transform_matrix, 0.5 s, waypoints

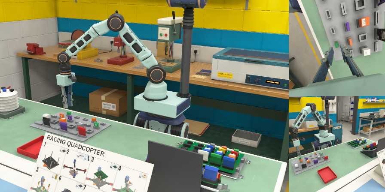R 295 -441 88, -1 1 -100, 100 2 -1, 28. Base. Camera 1628 828 744, -83 -47 -32, -50 87 2
matrix: -0.016 1.000 -0.007 0.295 1.000 0.016 0.009 -0.441 0.009 -0.007 -1.000 0.088; gripper: 0.028
base: 0.000 0.000 0.000

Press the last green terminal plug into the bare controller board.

matrix: -0.016 1.000 -0.007 0.295 1.000 0.016 0.008 -0.440 0.008 -0.006 -1.000 0.044
